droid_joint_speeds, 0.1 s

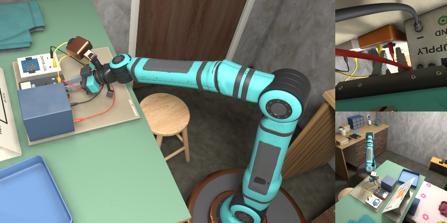R joints 19 6 110 81 29 -96, 845 -154 78, 87 20 -45, -23 97 0, 22. Camera 463 618 986, 0 -64 -77, -98 -17 14

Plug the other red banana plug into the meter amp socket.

[0.23, -0.34, 0.18, -0.29, 0.23, 0.23, 0.80]
